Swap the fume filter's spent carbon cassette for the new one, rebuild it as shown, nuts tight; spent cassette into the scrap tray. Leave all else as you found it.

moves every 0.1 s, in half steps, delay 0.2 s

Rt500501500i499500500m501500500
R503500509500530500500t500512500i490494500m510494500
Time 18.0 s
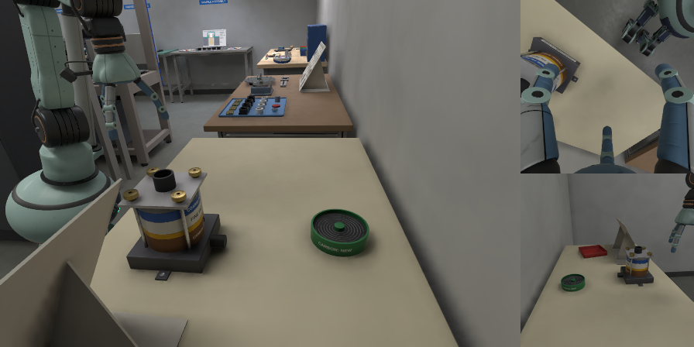C528 R420550414501600499502501600142t500418647i571541647m429541647e356474471

R506500523500576500500
R510502543500604500500t500510499i491495499m509495499
R514502559502612501500t500507499i491495499m509495499
R519502570502612501500t500506500i490495500m510495500
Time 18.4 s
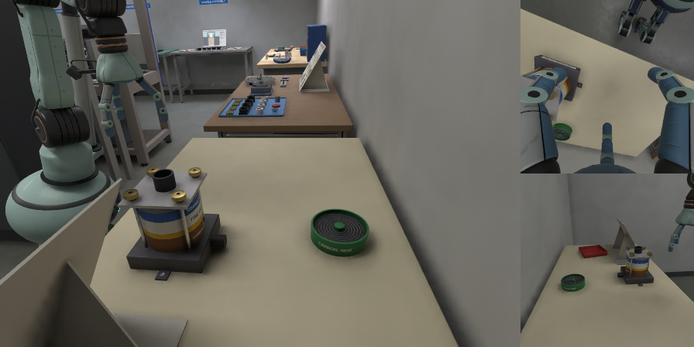C528 R422550419501600499548500588123t500430647i560535647m440535647e354474472

R521504574500614500500t500505500i490494500m510494500
R519504577500614500500t500506500i489494500m511494500
R519502577500612500500t500507500i490494500m510494500
R522502576500612500500t500508500i490494500m510494500
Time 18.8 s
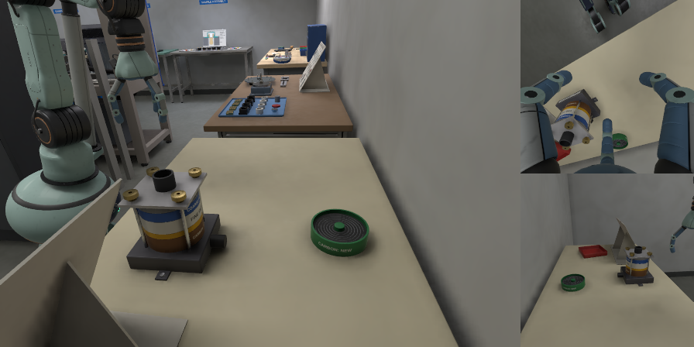C528 R426551435500600499598500522100t500438646i548528647m452528647e349474472

R521504578501614498500t500509500i490494500m510494500
R521504578501616498500t500509500i490494500m510494500
R521502578501614498500t500509500i490494500m510494500
R521502578501612498500t500511500i490494500m510494500
